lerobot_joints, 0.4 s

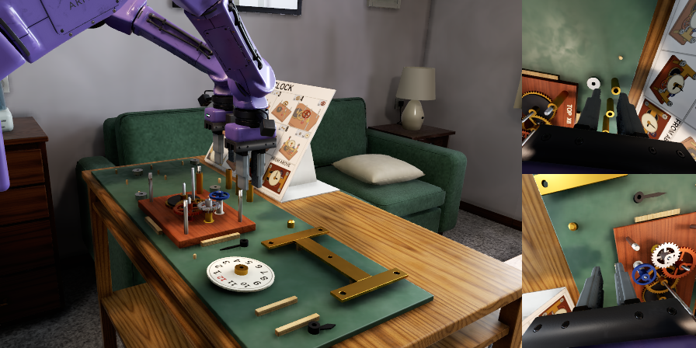R joints 126 -2 27 79 137 61 108, 562 -77 890, 0 0 -100, -100 0 0, 22. L joints 117 5 32 66 -15 -72 -39, 608 117 890, -1 0 -100, 100 1 -1, 28. Torso joints 715. Base. Camera 109 -820 1179, 52 80 -30, 84 -54 3
{"right_j1.pos": 125.5, "right_j2.pos": -1.9, "right_j3.pos": 26.6, "right_j4.pos": 78.8, "right_j5.pos": 137.3, "right_j6.pos": 61.4, "right_j7.pos": 107.6, "right_grip.pos": 24, "left_j1.pos": 116.7, "left_j2.pos": 5.3, "left_j3.pos": 32.0, "left_j4.pos": 66.2, "left_j5.pos": -15.5, "left_j6.pos": -71.5, "left_j7.pos": -39.1, "left_grip.pos": 30, "t1.pos": 714.6, "forward.pos": 0.0, "left.pos": 0.0, "turn_left.pos": 0.0}

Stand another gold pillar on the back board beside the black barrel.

{"right_j1.pos": 125.6, "right_j2.pos": -1.9, "right_j3.pos": 26.6, "right_j4.pos": 78.8, "right_j5.pos": 137.3, "right_j6.pos": 61.4, "right_j7.pos": 107.6, "right_grip.pos": 24, "left_j1.pos": 110.6, "left_j2.pos": 3.9, "left_j3.pos": 30.8, "left_j4.pos": 61.0, "left_j5.pos": -17.0, "left_j6.pos": -68.8, "left_j7.pos": -41.6, "left_grip.pos": 30, "t1.pos": 714.7, "forward.pos": -0.1, "left.pos": 0.0, "turn_left.pos": 0.0}
